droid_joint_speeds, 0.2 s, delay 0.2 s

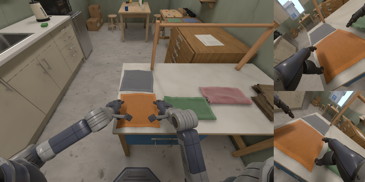R joints -30 0 17 126 -1 -85 10, 410 -117 876, 6 11 -99, 99 8 7, 85, tips 15 33 125, 25 130 110, 4 136 116, -15 131 110, -34 117 93. L joints 57 43 -100 124 13 -82 59, 414 96 874, 6 -10 -99, -100 6 -7, 82, tips 16 -36 124, 24 -130 110, 4 -137 116, -15 -131 110, -34 -117 93. Torso joints 559. Base. Head 0 48. Camera 111 1 1419, 67 0 -74, 0 -100 0

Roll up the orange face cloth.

[-0.05, -0.05, -0.06, -0.02, -0.05, 0.06, 0.19, 0.27, 0.000, -0.065, -0.003, -0.011, -0.144, 0.043, 0.000, -0.135, 0.028, 0.007, -0.110, 0.030, 0.018, -0.078, 0.048, 0.01, -0.08, -0.05, -0.01, -0.07, 0.00, 0.08, 0.28, -0.002, 0.077, -0.005, -0.007, 0.145, 0.040, 0.000, 0.136, 0.022, 0.008, 0.108, 0.025, 0.023, 0.078, 0.048, 0.000, 0.000, 0.000, 0.00, 0.00, 0.00]
